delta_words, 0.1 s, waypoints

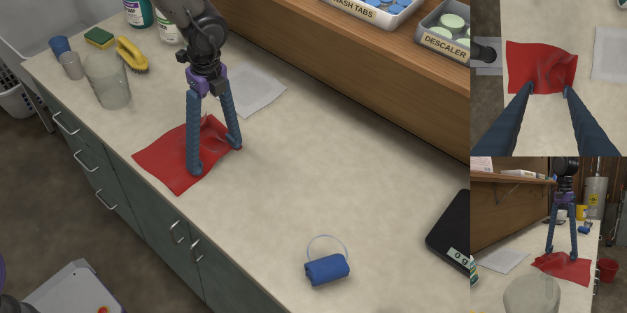R -64 857 661, 1 100 1, 76 -2 65, 112. Camera 882, -1 80 60, 100 1 0

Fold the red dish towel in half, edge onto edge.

R down 4 tipaway 0
